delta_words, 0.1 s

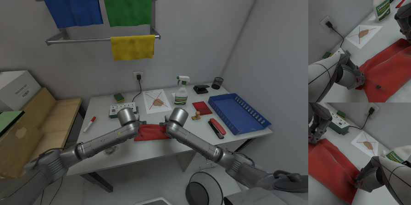R 94 643 427, 2 99 -14, -13 14 98, 0, tips 17 44 135, 25 53 135, 8 50 135, -11 52 132. L -115 642 428, -1 99 -15, -3 -15 -99, 0, tips 18 -45 135, 26 -51 135, 7 -54 136, -11 -51 131. Base. Head -11 43. Camera 1412, 0 68 73, 100 0 0

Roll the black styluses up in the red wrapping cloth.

R left 1 down 9 away 1 tipaway 0t504533484i495482492m498492495r500500500 L down 9 away 1 tipaway 0t504469485i494515493m499511494r500499500
